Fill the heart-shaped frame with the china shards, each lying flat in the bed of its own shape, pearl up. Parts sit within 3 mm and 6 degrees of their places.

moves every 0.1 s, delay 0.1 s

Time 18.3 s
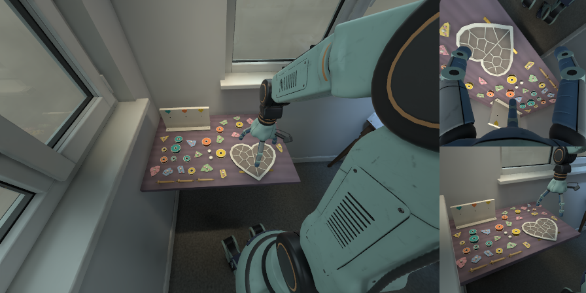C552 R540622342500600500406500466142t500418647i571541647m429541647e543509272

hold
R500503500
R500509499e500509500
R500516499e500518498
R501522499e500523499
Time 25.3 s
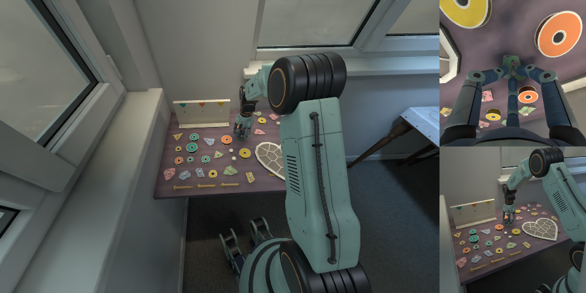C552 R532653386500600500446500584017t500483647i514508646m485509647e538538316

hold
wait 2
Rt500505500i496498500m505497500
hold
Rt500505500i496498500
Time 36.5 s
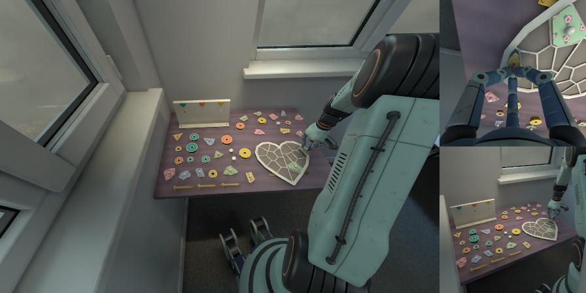C552 R608647358500600500404500526007t500489646i510506646m489506646e569529304

R500503500
hold
R500501500
hold
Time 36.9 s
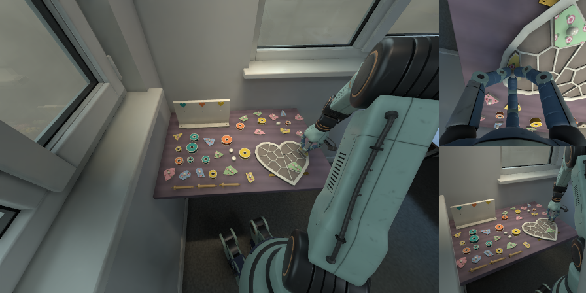C552 R608648358500600500403500526007t500489646i510506646m489506646e569529304

hold
hold
R500502500500499500500
R500504500
R500505500
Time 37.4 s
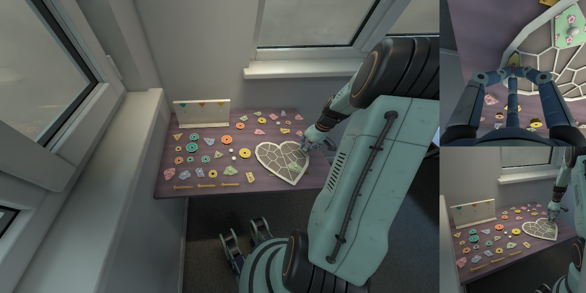C552 R608648358500600500403500526007t500489646i510506646m489506646e569529305

R500505499
R500504499
R500504500
R500503500
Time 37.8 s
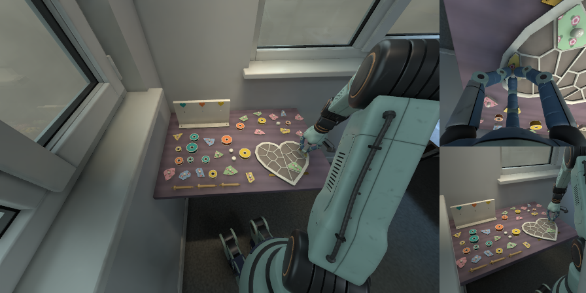C552 R608651358500600500403500525007t500489646i510506646m489506646e570530306

R500502500
R500501500
R500501500
hold
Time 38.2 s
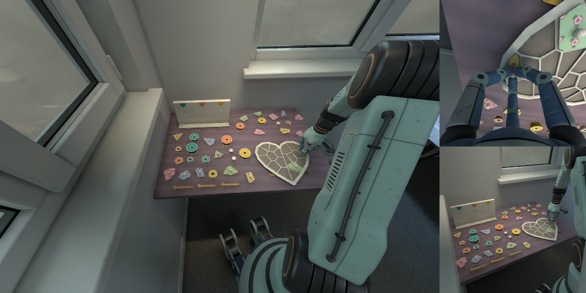C552 R608651358500600500403500525007t500489646i510506646m489506646e570530306

hold
Rt500502499i497498498m504498498
R500500500t500499500i500499500m501500500
Rt500498500i502501500m498501500
Rt500496500i503502500m497502500
hold
Rm498501500
hold
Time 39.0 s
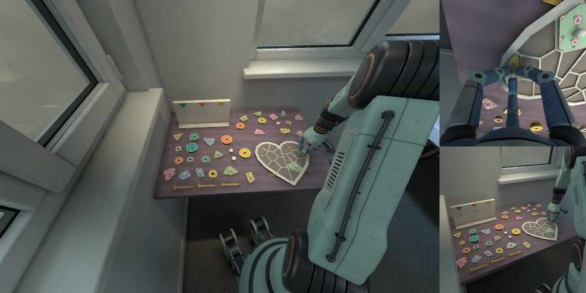C552 R608651358500600500403500525014t500485646i513507646m487508646e570530306

hold
R500499500
R500498500
R500493500t500499500
R500485501501501500500i501501500
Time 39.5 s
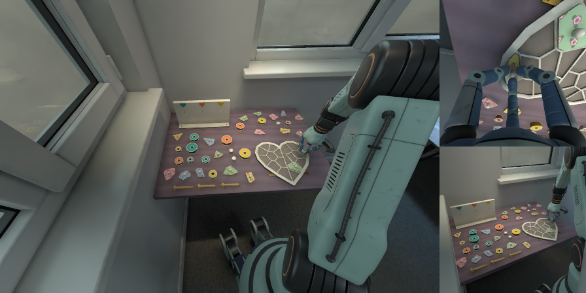C552 R608650358500600500403500525016t500484646i513508646m486508646e570530305

R498478507500512500500
R495474517500530500500
R492479526500542501500
R491488530500546501500
